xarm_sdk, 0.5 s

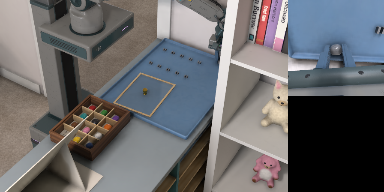R 646 196 20, -1 7 -100, -99 -16 0, 24. Base. Camera 1302 -1418 1291, -42 63 -65, 84 55 0
arm.set_servo_cartesian([646.1, 196.0, 19.9, -179.7, 3.8, -81.0])
arm.set_gripper_position(186)
base.move(0.0, 0.0, 0.0)

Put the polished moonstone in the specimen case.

arm.set_servo_cartesian([637.9, 175.3, 70.5, -179.7, 3.8, -81.0])
arm.set_gripper_position(163)
